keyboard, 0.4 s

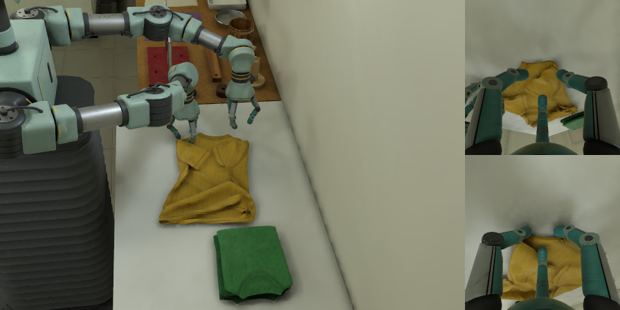R -81 1179 1257, 5 100 -8, 100 -5 3, 41, tips 0 -29 146, 25 15 146, -24 14 147. L 95 1111 1269, 4 97 -22, 100 -3 7, 53, tips 0 34 146, 30 -17 147, -30 -17 146. Base. Camera 1995, 5 71 70, 100 -6 0

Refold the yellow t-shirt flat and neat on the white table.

R> d1 s1 x13 thumb 0 4 0 index -4 -2 0 middle 4 -3 0 L> x1
